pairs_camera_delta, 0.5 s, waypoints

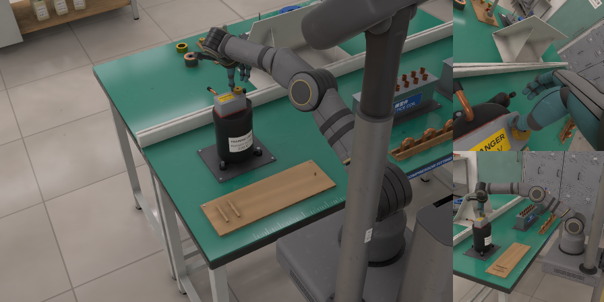R 37 -200 1533, 7 75 65, 55 -58 61, 43, tips 15 10 105, 20 65 106, 6 65 106. Base. Camera 1099, -7 -75 -66

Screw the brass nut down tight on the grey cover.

position x=+24 y=+7 z=-12 rotation rx=+0.2 ry=+0.0 rz=+0.0 grip=-9 thumb thumb_x=-4 thumb_y=+8 thumb_z=-1 index index_x=+0 index_y=+0 index_z=+0 middle middle_x=+0 middle_y=+0 middle_z=+0 | base forward=+0 left=+0 turn_left=+0.0
